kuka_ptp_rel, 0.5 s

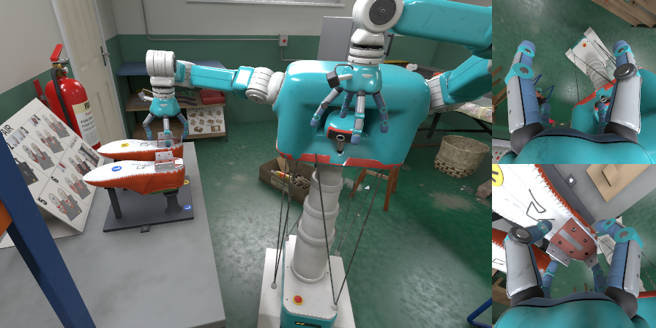R joints -47 81 65 124 -83 106 80, 211 -548 191, 1 -6 -100, -43 90 -5, 84, tips 0 -49 123, 48 0 123, 0 49 123, -49 0 123. L joints 121 23 -70 82 -61 97 -2, 350 -56 326, 0 0 -100, 0 -100 0, 126, tips 0 73 123, 73 0 123, 0 -73 123, -73 0 123. Torso joints 412. Base. Camera 911 -198 535, -85 -12 -51, -16 99 2

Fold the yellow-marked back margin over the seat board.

R: PTP_REL {A1 0.59, A2 1.45, A3 -1.67, A4 -5.46, A5 -1.41, A6 -0.76, A7 -4.30}
R: GRIP(76.2)
R: SET_middle({middle_x 0.0, middle_y -1.1, middle_z -0.2})
L: PTP_REL {A1 0.02, A2 -0.10, A3 -0.02, A4 -0.13, A5 -0.01, A6 0.02, A7 -0.04}
